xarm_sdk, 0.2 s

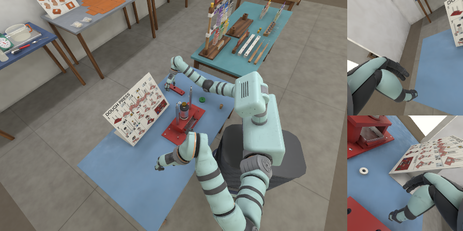R 645 -371 81, 0 0 -100, 49 87 0, 59, tips 13 3 105, 17 75 106, 4 75 106. L 498 309 383, 0 0 -100, -93 -37 0, 33, tips 12 -17 104, 17 -62 105, 4 -62 105. Base. Camera 411 485 1019, 14 -53 -83, -98 -19 -5
right.set_servo_cartesian([644.5, -370.5, 80.9, -180.0, -0.2, 150.7])
right.set_gripper_position(618)
right.move_thumb(12.5, 3.5, 104.8)
right.move_index(17.4, 74.6, 105.6)
right.move_middle(3.7, 74.7, 105.7)
left.set_servo_cartesian([498.5, 308.7, 382.7, -179.8, 0.0, -68.0])
left.set_gripper_position(349)
left.move_thumb(12.2, -16.6, 104.3)
left.move_index(17.4, -62.4, 105.3)
left.move_middle(3.5, -62.3, 105.1)
base.move(0.0, 0.0, 0.0)

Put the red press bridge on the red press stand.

right.set_servo_cartesian([638.2, -394.0, 75.1, -179.9, -0.1, 150.7])
right.set_gripper_position(615)
right.move_thumb(12.6, 3.6, 104.8)
right.move_index(17.3, 74.7, 105.6)
right.move_middle(3.7, 74.9, 105.7)
left.set_servo_cartesian([498.0, 309.2, 382.8, -179.8, 0.0, -68.0])
left.set_gripper_position(351)
left.move_thumb(12.4, -16.5, 104.4)
left.move_index(17.4, -62.6, 105.4)
left.move_middle(3.6, -63.1, 104.9)
base.move(0.2, -0.3, 0.0)
